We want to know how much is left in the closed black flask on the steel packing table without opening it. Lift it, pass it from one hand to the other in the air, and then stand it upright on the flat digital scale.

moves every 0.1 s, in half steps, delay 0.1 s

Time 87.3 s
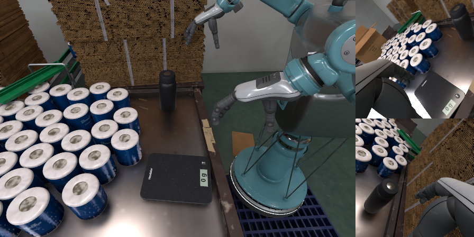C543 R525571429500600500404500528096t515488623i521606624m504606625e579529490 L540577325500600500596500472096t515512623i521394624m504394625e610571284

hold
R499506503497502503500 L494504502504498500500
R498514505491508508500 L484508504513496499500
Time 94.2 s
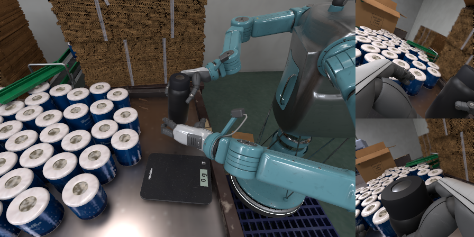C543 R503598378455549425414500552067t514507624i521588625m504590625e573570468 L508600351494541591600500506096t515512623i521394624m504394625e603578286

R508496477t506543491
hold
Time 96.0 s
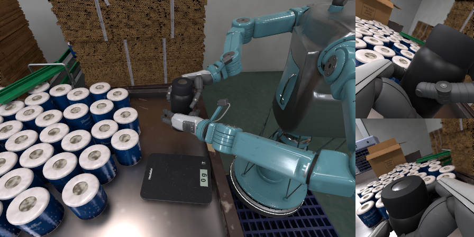C543 R505597372461549422411500545067t516507624i521588625m504590626e573570465 L506611374495540591600499506096t515512623i521394624m504394625e587572289

Lt500497501i500503501m500503500
Lt500496501i500505501m500505500
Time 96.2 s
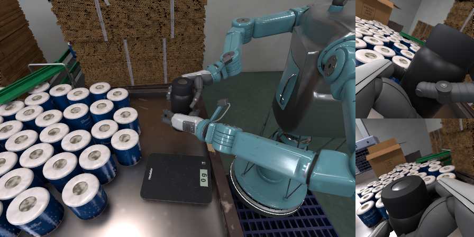C543 R505597372461549422411500545067t516507624i521588625m504590626e573570465 L506611374495540591600499506096t515512623i521394624m504394625e587572289

Lt500495501m500505500
Rt504543491 Lt500496501i500506500m500505500
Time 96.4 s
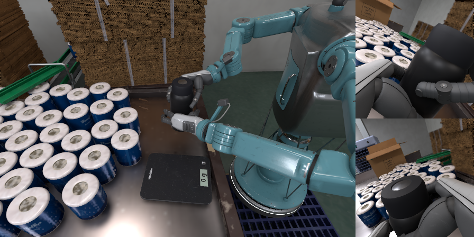C543 R505597372461549422411500545067t516507624i521588625m504590626e573570465 L506611373495540591600499506096t515510624i521397625m504396625e587572289

Lt500494500i500505500m500505500
Li500505500m500505500
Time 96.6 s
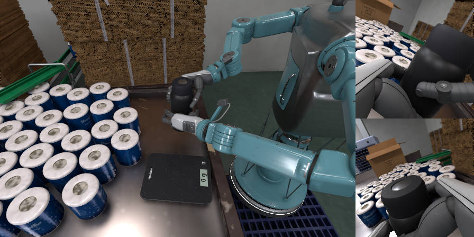C543 R505597372461549422411500545067t516507624i521588625m504590626e573570465 L506611373495540591600499506092t515507624i521400625m504399625e587572289

Lt500496500i500505500m500505500
Lt500496500i500505500m500505500
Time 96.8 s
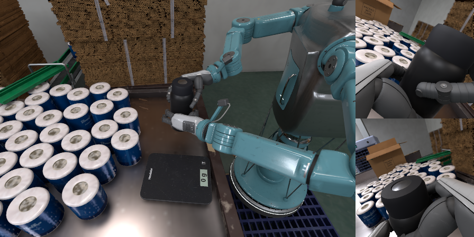C543 R505597372461549422411500545067t516507624i521588625m504590626e573570465 L506611373495540591600499506085t515503625i521404625m504402625e587572289

Lt500495500i500505500m500505500
Li500505500m500505500
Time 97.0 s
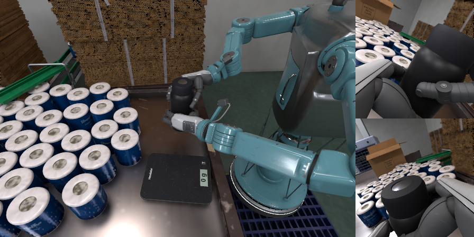C543 R505597372461549422411500545067t516507624i521588625m504590626e573570465 L506611373495540591600499506080t515501624i521407625m504405625e587572289

Lt500496500i501500500m500505500
Lt500496500i500499500m499500500
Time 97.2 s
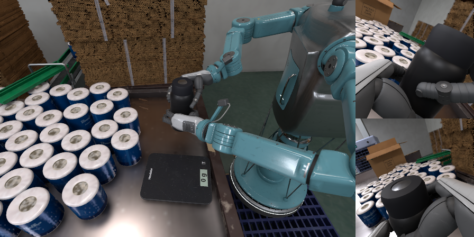C543 R505597372461549422410500545067t516507624i521588625m504590626e573570465 L506611373495540591600499506075t516498624i521409625m504408625e587572289

Lt500491500i500506500m500503500
Rt503543491m501483497 Lt501475499i499518500m500509500
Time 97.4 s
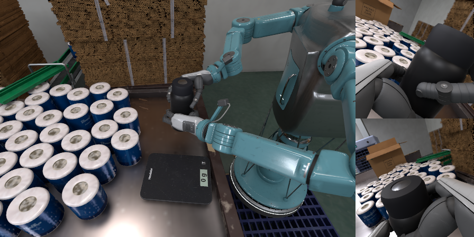C543 R505597372461549422411500545067t516507624i521588625m504590626e573570465 L506611373495540591600499506074t516497624i521409625m504408625e587572289

Lt502460493i499529497m500516498
Lt503456492i499529497m500517498
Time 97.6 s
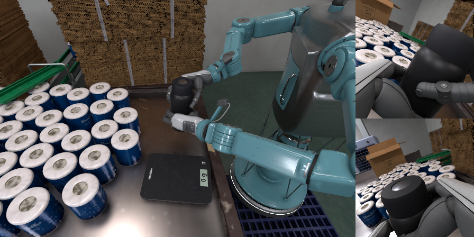C543 R505597372461549422411500545067t516507624i521588625m504590625e573570465 L506611374495540591600499506071t515495624i521411625m504408625e587572289

Lt503455491i499530496m500518498
hold
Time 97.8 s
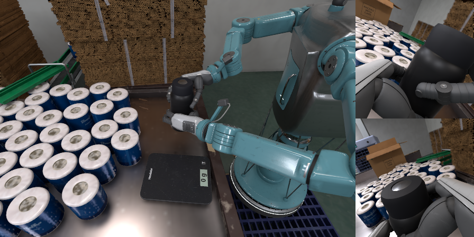C543 R505597372461549422410500545067t516507624i521588625m504590625e573570465 L506611374495540591600499506069t515494625i521412625m504409625e587572289

hold
R500498500t502531496i499478498m500488498 L502498499t503455490
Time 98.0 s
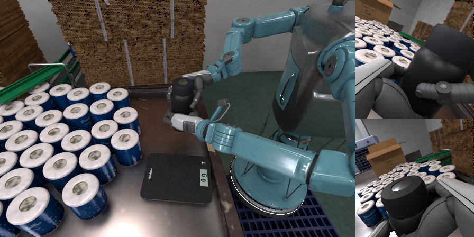C543 R505597372461549422410500545067t515507624i521588625m504590625e573570465 L506611374495540591600499506069t515494625i521412625m504410625e587572289

Rt500509500i500494500m500496500 L502496499
R501496502t500499500i500501500m500501500
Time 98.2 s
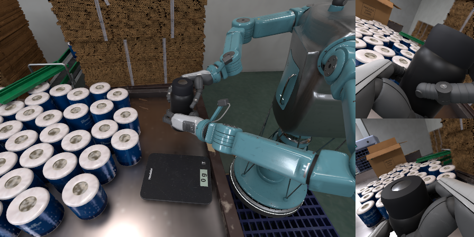C543 R505597372461549422410500544067t515507624i521588625m504590625e573570465 L506611373495540591600499506069t515494625i521412625m504409625e587572289

R502496506t500499500i500502500m500502500
R506492515t501500500i500502500m500502500
